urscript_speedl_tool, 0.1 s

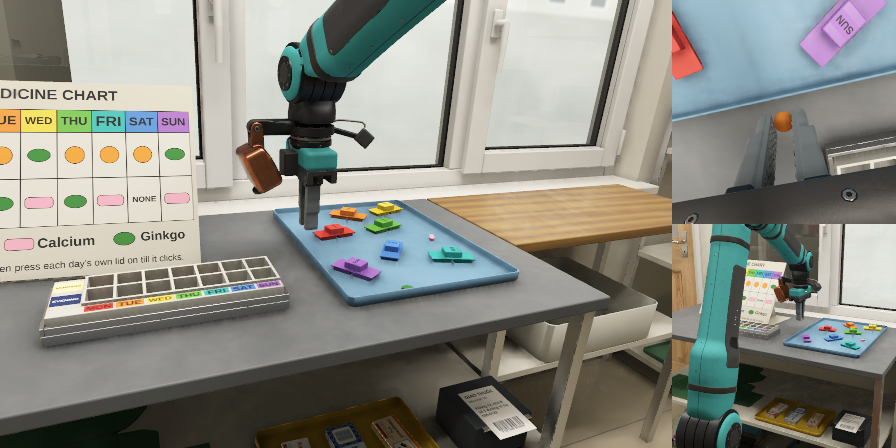R -31 255 730, 0 100 1, 38 0 -93, 15. Camera 331, 2 34 94, 100 -5 0

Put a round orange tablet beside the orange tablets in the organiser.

speedl(in_tool([-0.238, 0.099, 0.011, 0.00, 0.00, 0.00]), a=5)
rq_move(229)
